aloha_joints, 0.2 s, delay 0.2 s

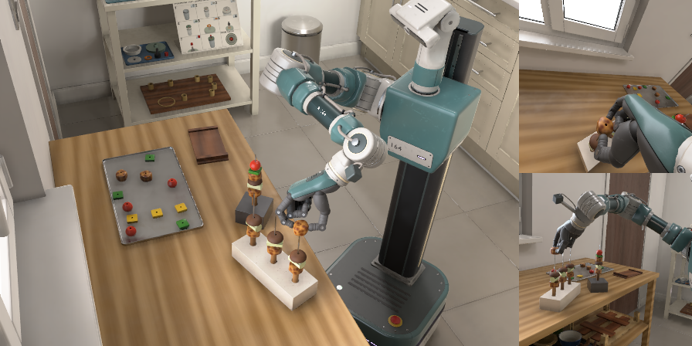R joints 119 15 -102 90 76 -100 138, 604 7 966, 34 15 -93, 46 -89 3, 16, tips 17 25 106, 17 68 108, 6 44 66, -10 42 59, -21 41 53. Torso joints 493. Base. Camera 1335 469 1820, -61 -48 -63, -63 78 2
[2.076, 0.256, -1.784, 1.567, 1.332, -1.738, 2.414, 0.16, 0.017, 0.025, 0.106, 0.017, 0.068, 0.108, 0.006, 0.044, 0.066, -0.010, 0.042, 0.059, -0.021, 0.041, 0.053, 0.493, 0.000, 0.000, 0.000]

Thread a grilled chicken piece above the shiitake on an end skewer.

[2.010, 0.256, -1.847, 1.627, 1.280, -1.682, 2.508, 0.12, 0.017, 0.027, 0.105, 0.018, 0.064, 0.107, 0.006, 0.044, 0.066, -0.010, 0.041, 0.059, -0.021, 0.041, 0.053, 0.494, 0.000, 0.000, 0.000]
